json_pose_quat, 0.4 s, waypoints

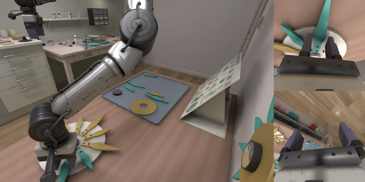R 553 -81 319, 0 0 -100, 0 -100 0, 94. L 343 573 38, 1 0 -100, 99 -11 1, 36. Base. Camera 188 863 451, -21 -83 -52, -97 23 2
{"right": {"position": [0.553, -0.081, 0.319], "rotation": [0.000, 1.000, 0.000, 0.000], "gripper": 0.094}, "left": {"position": [0.343, 0.573, 0.038], "rotation": [0.003, 0.744, 0.669, 0.001], "gripper": 0.036}, "base": [0.000, 0.000, 0.000]}

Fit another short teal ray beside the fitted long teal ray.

{"left": {"position": [0.342, 0.511, 0.069], "rotation": [0.002, 0.823, 0.568, 0.002]}}
